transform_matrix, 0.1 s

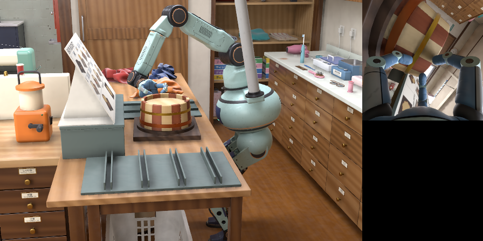R 331 459 117, -40 91 -9, -4 9 100, 45, tips 0 -31 133, 26 15 133, -26 15 133. Base. Camera 240 2423 633, -1 -95 -30, -100 1 0
matrix: -0.917 -0.041 -0.397 0.331 -0.399 0.085 0.913 0.459 -0.004 0.996 -0.095 0.117; gripper: 0.045; thumb: 0.000 -0.031 0.133; index: 0.026 0.015 0.133; middle: -0.026 0.015 0.133
base: 0.000 0.000 0.000

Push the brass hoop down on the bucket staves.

matrix: -0.917 -0.041 -0.397 0.329 -0.399 0.080 0.913 0.461 -0.006 0.996 -0.090 0.119; gripper: 0.044; thumb: 0.000 -0.030 0.133
